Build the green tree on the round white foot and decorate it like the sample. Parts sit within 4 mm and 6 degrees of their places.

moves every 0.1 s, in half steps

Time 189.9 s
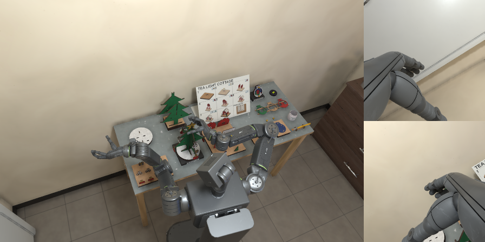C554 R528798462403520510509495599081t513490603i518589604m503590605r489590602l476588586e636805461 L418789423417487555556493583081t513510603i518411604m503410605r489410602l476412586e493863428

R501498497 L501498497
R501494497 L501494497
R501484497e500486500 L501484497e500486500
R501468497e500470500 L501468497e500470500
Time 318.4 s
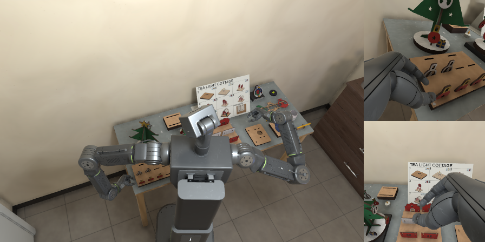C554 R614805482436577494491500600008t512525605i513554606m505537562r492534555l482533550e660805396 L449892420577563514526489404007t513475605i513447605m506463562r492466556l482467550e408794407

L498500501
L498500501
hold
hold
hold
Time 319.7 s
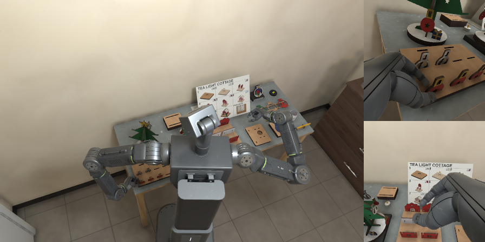C554 R614805482436577494491500600008t512525605i513554606m505537562r492534555l482533550e660805396 L456901423576564514526489404007t513475605i513447605m506463562r492466556l482467550e411803410

hold
Lt500496500i500502500
Lt500494500i500505500
Lt500494500
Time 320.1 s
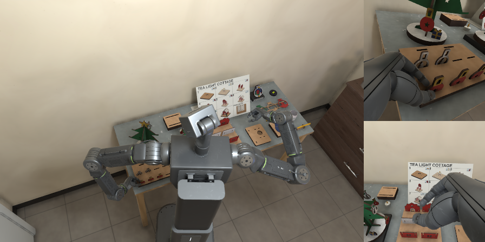C554 R614805482436577494491500600008t512525605i513554606m505537562r492534555l482533550e660805396 L457901423576564514526489404002t513471605i513449605m506463562r492466556l482467550e411804410

Lt500494500i501505500
Lt500494500i501505500
Lt500495500i501505500
Lt500497499i500502499
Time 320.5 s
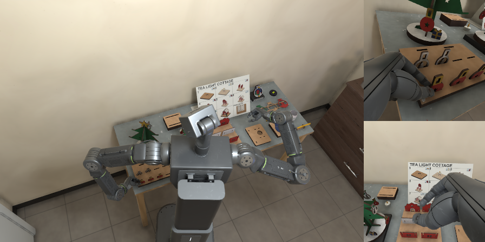C554 R614805482436577494491500600008t512525605i513554606m505537562r492534555l482533550e660805396 L456901423576564514526489404000t513467606i514453606m506463562r492466556l482467550e411804410

Lt501493497i501506497m500500499r500500498l501500499
Lm500500497l501500498
Lt500492497i501507498r500500497
Lm500500497l500500498
hold
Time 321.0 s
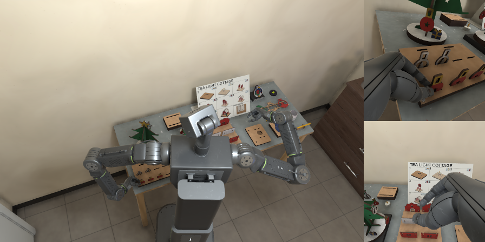C554 R614805482436577494491500600008t512525605i513554606m505537562r492534555l482533550e660805396 L457901423576564514526489404000t513466605i514453605m506463559r492466553l482467548e411804410

Lm500500498r500500498l500500498
hold
hold
L500482500
L496462502
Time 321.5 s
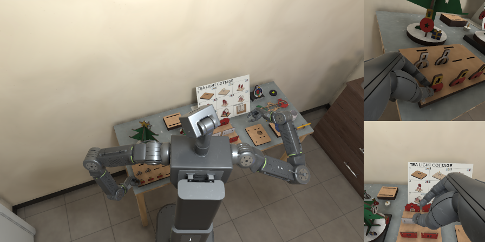C554 R614805482436577494491500600008t512525605i513554606m505537562r492534555l482533550e660805396 L456900423576564514526489404000t513466605i514454606m506463557r492466551l482467546e411803410

L480438510498504501500
L461422521494510501500
L445408538492516502500
L439400552490520503500
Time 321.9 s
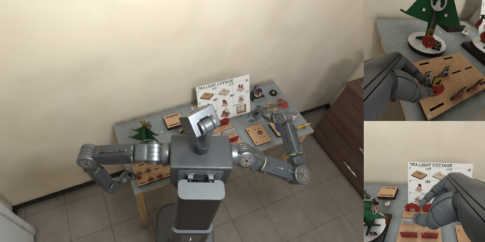C554 R614805482436577494491500600008t512525605i513554606m505537562r492534555l482533550e660805396 L450887427576565507521486403000t512466604i514453606m506463557r492466551l482467546e407789407

L439396566490520503500t502493498m500500499r499499499l500499500
L442396577490520503500
L449400587491518504500
L455404595491518504500
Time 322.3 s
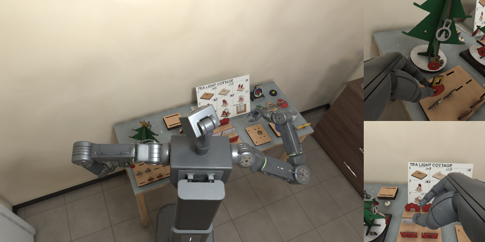C554 R614805482436577494491500600008t512525605i513554606m505537562r492534555l482533550e660805396 L441871440575566495510481402000t512466605i514453606m506463556r491465550l482466546e407770400

L463412603491516504500
L470416608492516502500
L478422615494516501500
L485428621496514502500
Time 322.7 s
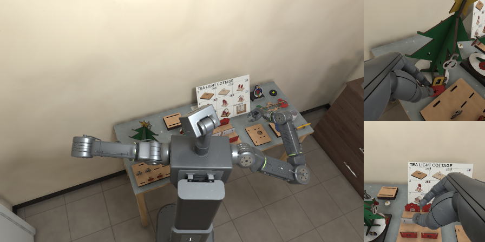C554 R614805482436577494491500600008t512525605i513554606m505537562r492534555l482533550e660805396 L436857457573567485501477403000t512466605i514453606m506463556r491465550l482466546e408762402

L493436626496514502500
L500444631496512502500
L508452634498512501500
L511460632500510500500
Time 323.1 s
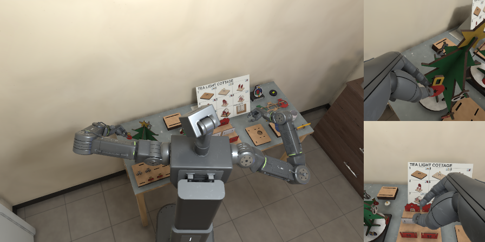C554 R614805482436577494491500600008t512525605i513554606m505537562r492534555l482533550e660805396 L437849479571567477493474404000t512466605i514453606m506463556r491465550l482466546e408765410

L511472608502508499500
L508484581
L506492557e503602505
L508496549503500501500e506574517
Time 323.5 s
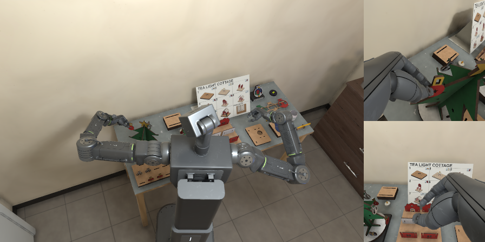C554 R614805482436577494491500600008t512525605i513554606m505537562r492534555l482533550e660805396 L438846492570567475490475404000t512466605i514453606m506463556r491465550l482466546e407782412

L512498548e508546530
L519500557503504501500e510532553
L527508578502506499500e518534578
L538516597504508500500e528542593
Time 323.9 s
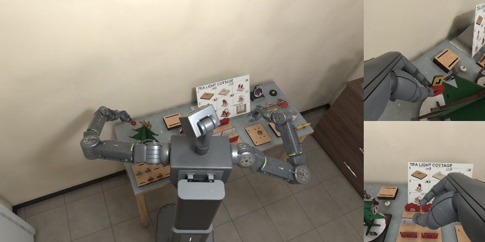C554 R614805482436577494491500600008t512525605i513554606m505537562r492534555l482533550e660805396 L441847503570566474488476404000t512466605i514453606m506463556r491465550l482466546e409790419

L550532607506508499500e540554605
L559550603509508500500
L565572588511506499500
L568590567512504497500
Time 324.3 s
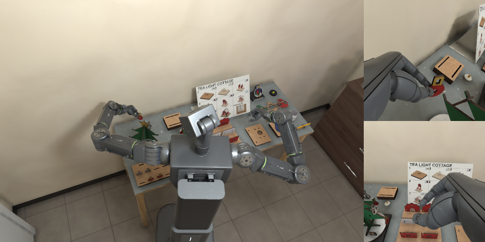C554 R614805482436577494491500600008t512525605i513554606m505537562r492534555l482533550e660805396 L449854518570567473483479404000t512466605i514453606m506463556r491465550l482466546e416799436

L569606542513502496500
L566616521513500496500
L561616501513498496500
L551606491512498497500
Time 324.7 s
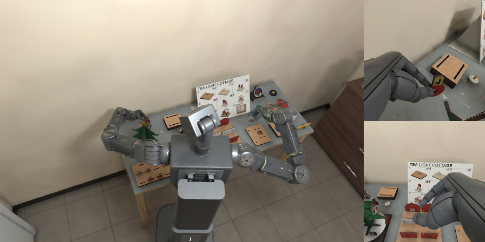C554 R614805482436577494491500600008t512525605i513554606m505537562r492534555l482533550e660805396 L461874523571566477481487403000t512466605i514453606m506463556r491465550l482466546e425811443

L540588482510498497500
L530568483
L518542487504498500500t502494499
hold
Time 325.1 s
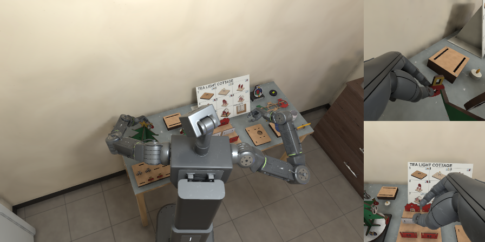C554 R614805482436577494491500600008t512525605i513554606m505537562r492534555l482533550e660805396 L466885521572566480482491402000t513466605i514453606m506463556r491465550l482466546e430819443

hold
hold
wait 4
L498498496
hold
